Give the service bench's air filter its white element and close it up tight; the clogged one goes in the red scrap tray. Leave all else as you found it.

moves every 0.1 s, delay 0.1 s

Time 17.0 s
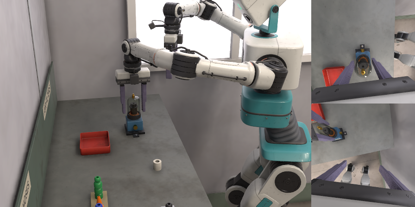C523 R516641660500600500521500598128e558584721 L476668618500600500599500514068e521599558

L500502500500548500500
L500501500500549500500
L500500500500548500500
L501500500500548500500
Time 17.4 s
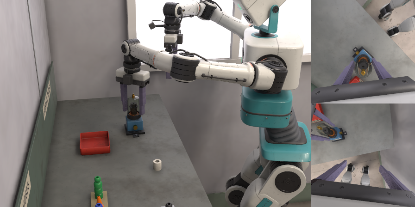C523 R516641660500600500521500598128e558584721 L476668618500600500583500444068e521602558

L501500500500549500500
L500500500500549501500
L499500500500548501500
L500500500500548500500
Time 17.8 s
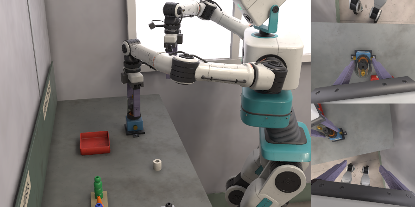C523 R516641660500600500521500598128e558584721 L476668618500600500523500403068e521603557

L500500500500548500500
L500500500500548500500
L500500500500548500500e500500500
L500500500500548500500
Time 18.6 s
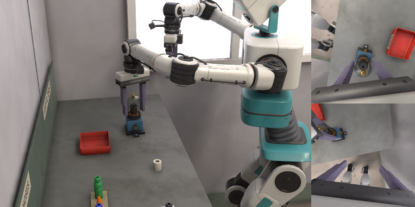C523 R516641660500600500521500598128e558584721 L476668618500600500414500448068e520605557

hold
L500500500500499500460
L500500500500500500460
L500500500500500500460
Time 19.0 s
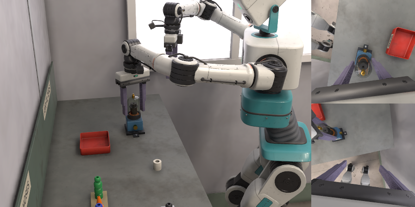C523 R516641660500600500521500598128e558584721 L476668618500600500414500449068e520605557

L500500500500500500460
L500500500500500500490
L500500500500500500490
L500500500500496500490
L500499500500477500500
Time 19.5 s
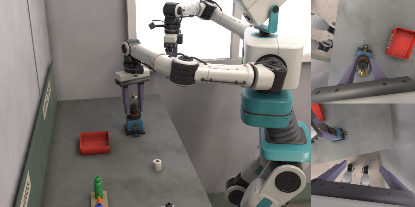C523 R516641660500600500521500598128e558584721 L476668618500600500414500448051e520605557

L500498500500456500500
L500497500500447500500
L500497500500445500500
L500497500500445500500e501493501
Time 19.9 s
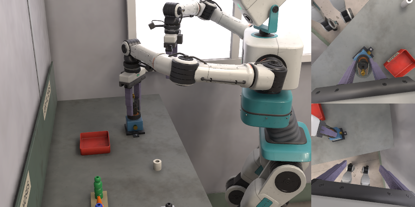C523 R516641660500600500521500598128e558584721 L476668618500600500463500407051e521604557

L500497500500445500500
L500497500500445500500
L500497500500445500500
L500497500500445500500
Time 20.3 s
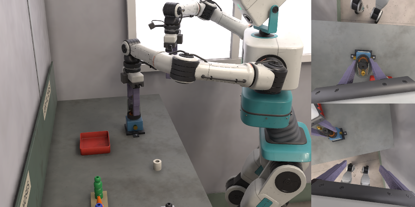C523 R516641660500600500521500598128e558584721 L476668618500600500545500411051e521602557

L500497500500445500500
L500497500500445500500
L500497500500445500500
L501498500500445500500
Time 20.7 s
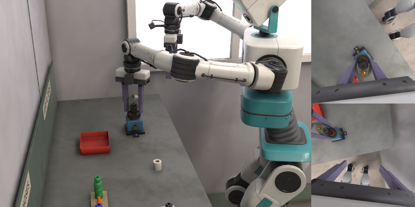C523 R516641660500600500521500598128e558584721 L476667618500600500596500474051e521601558

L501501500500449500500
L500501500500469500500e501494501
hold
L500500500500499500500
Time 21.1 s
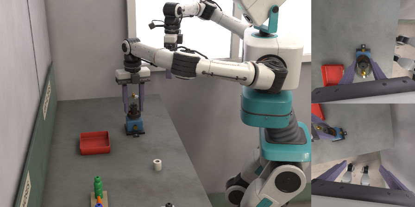C523 R516641660500600500521500598128e558584721 L476667618500600500595500532051e521599558

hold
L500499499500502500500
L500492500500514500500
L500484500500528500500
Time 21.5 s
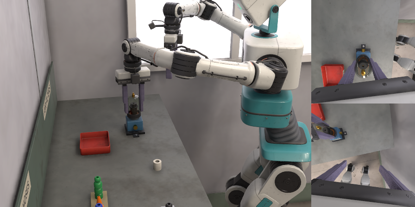C523 R516641660500600500521500598128e558584721 L476667618500600500596500528051e521599558

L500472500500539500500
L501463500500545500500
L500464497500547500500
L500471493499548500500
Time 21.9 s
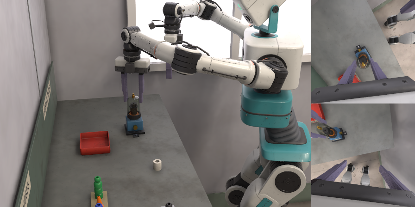C523 R515641660500600500521500598128e558584721 L476656618500600500595500468052e522595558

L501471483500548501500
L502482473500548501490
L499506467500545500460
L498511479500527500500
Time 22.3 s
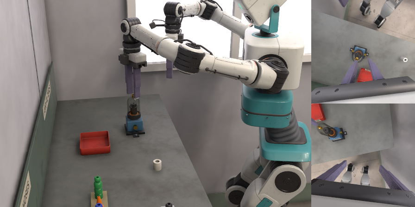C523 R516641660500600500521500598128e558584721 L476647609500600500549500413041e524593555

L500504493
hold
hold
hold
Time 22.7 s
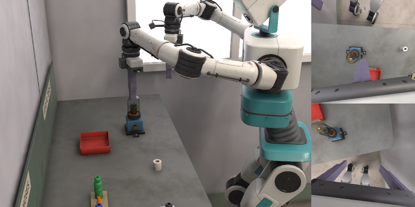C523 R516641660500600500521500598128e558584721 L476649606500600500535500406000e524595549

L500493500500501500540
L500486501500501500540
L500485505500501500540
L500489511500502500540
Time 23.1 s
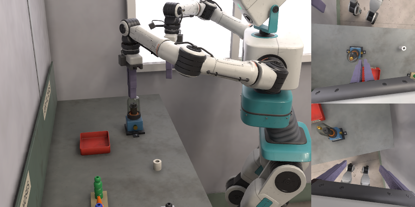C523 R516641660500600500521500598128e558584721 L476646606500600500535500406019e524594550

L500495522500502500540
L500502529500501500528
L500509524500501500500
L500515514500502500500
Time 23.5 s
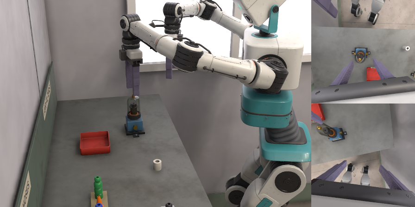C523 R516641660500600500521500598128e558584721 L476645615500600500532500405076e523593558

L500527505500502500500
L500537501500502500500
L499540499
L500537500500501500500
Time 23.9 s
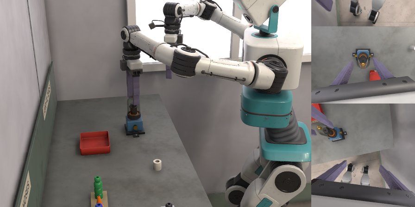C523 R516641660500600500521500598128e558584721 L476658618500600500530499404076e521598559

L500527500
L500516500501501501500
L500507500
L500502500500500500500
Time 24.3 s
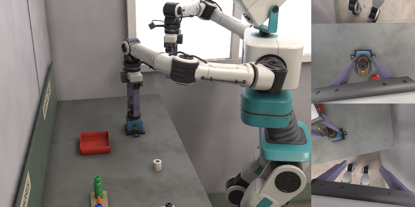C523 R516641660500600500521500598128e558584721 L476668618500600500528500404076e521603557

hold
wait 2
L500500500500500500460
L500500500500500500460
L500500500500500500460
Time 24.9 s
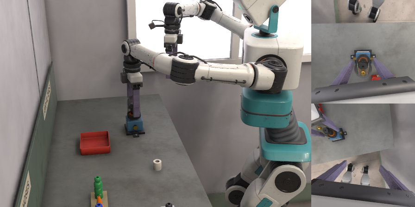C523 R516641660500600500521500598128e558584721 L476668618500600500529500404076e521604557

hold
L500500500500500500460
L500500500500500500490
L500499500500496500490
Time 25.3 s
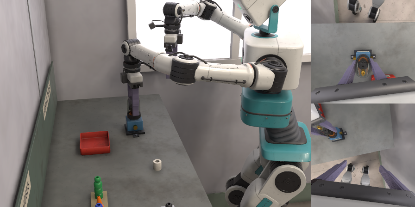C523 R516641660500600500521500598128e558584721 L476668618500600500529500404051e521604557

L500499500500477500490
L501498500500457500500
L501497500500449500500
L500497500500451500500
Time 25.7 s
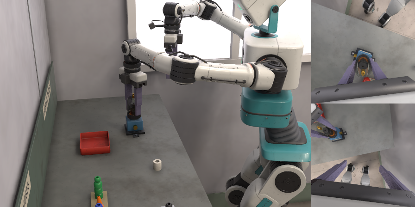C523 R516641660500600500521500598128e558584721 L476668618500600500567500426051e521603557

L500499500500469500500
L500500500500489500500
hold
hold
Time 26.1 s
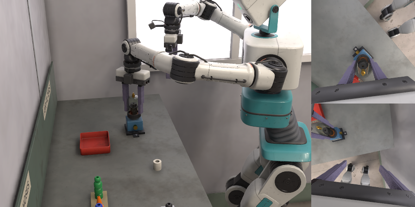C523 R516641660500600500521500598128e558584721 L476667618500600500589500455051e521603557

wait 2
L500492500500514500500
L500483500500529500500
L500471501500539500500
L500464500500545500500
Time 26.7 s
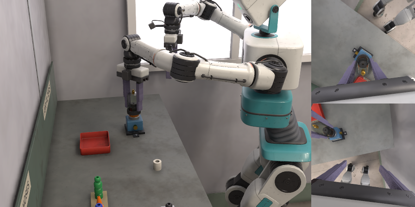C523 R516641660500600500521500598128e558584721 L476662618500600500573500431051e521601558

L500465497500548500500
L500473492500548500500e503487499
L500483484500548500500
L500493475500548500500
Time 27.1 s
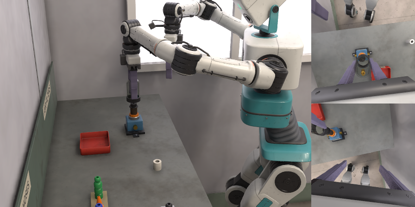C523 R516641660500600500521500598128e558584721 L476649615500600500509500400051e522596558

L500506466500548500500
L500517460499548500500
L500525459500547500500
L500531462500547499500
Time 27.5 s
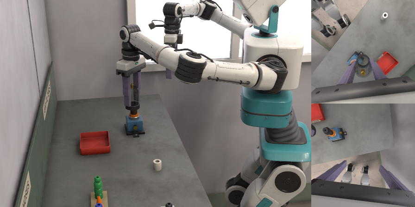C523 R516641660500600500521500598128e558584721 L476653600499600500440500420051e524598547

L500536466499548499500
L500539470499548500500
L500540477500548500500
L500539484500548500500
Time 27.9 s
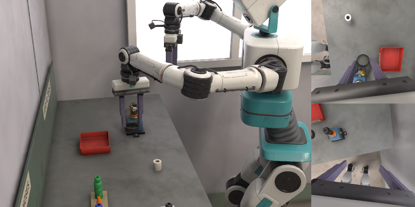C523 R516641660500600500521500598128e558584721 L475669585500600500402500480051e528607534

L500532491500548500500e503510494
L499524497500546500500
L499515500500533500500
L500509500500518500500
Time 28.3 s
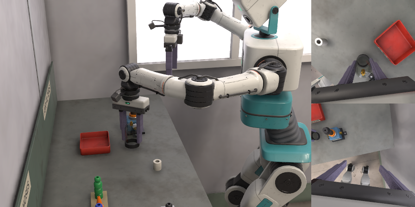C523 R516641660500600500521500598128e558585721 L475682582500600500412500547051e530613531

L500504500500508500500
hold
L501501500
hold
L501501500500500500525
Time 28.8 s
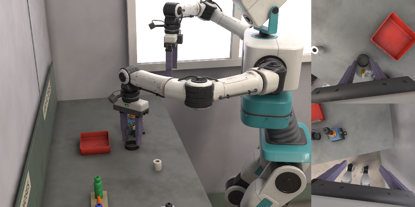C523 R516641660500600500521500598128e558585721 L475683582500600500418500557051e530614531

hold
hold
hold
hold
hold
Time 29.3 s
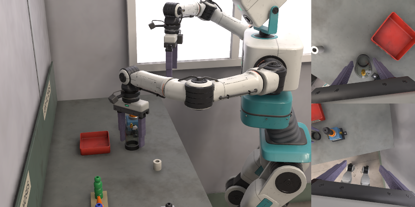C523 R516641660500600500521500598128e558585721 L475684582500600500418500557076e530614531

L500499500500501500500
L499492500500508500500
L499483500500517500500
L500469500500523500500
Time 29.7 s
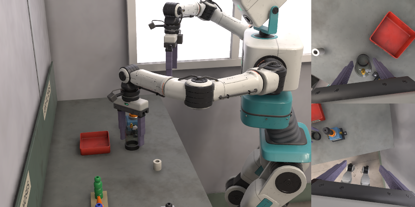C523 R516641660500600500521500598128e558585721 L475681582500600500423500564076e530613531

L500459500500526500500
L500456501500528500500
L501459502500528500500
L500465509500528500500
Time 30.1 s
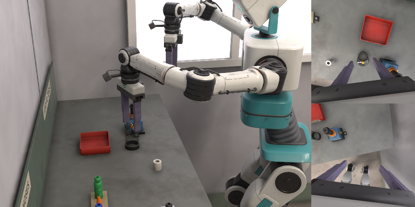C523 R516641660500600500521500598128e558585721 L475664582500600500454500589076e530608531

L500472517500528500500
L500479530499528500500
L500485539499528500500e487487530
L500492546500528500500
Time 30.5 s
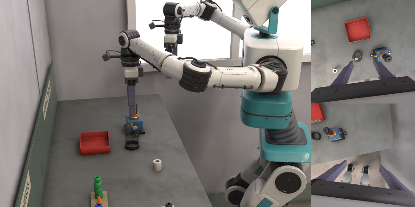C523 R516641660500600500521500598128e558585721 L476652592500600500496500600076e527602538

L500499547500527500500
L500507544500527500500
L500511539500528500500
L500514527501528500500
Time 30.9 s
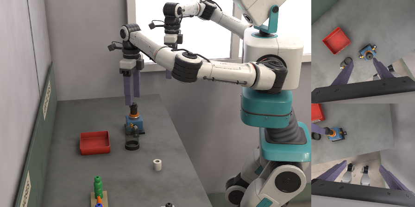C523 R516641660500600500521500598128e558584721 L476653612500600499538500593076e522600553

L499516514501526500500
L499516505500519501500
L500513501500510501500
L501507500500504500500
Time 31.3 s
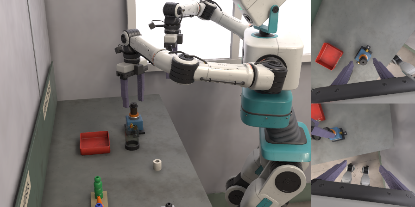C523 R516641660500600500521500598128e558584721 L476660618500600500566500575076e520603559

L500502499
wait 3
L500500500500500500460
L500500500500500500460
L500500500500500500460
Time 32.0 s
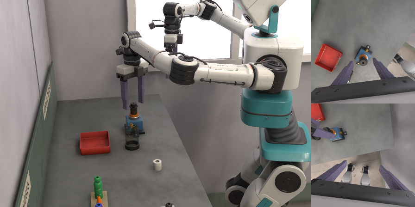C523 R516641660500600500521500598128e558584721 L476661618500600500568500574076e520604558

hold
L500500500500500500460
L500500500500500500460
L500500500500500500464
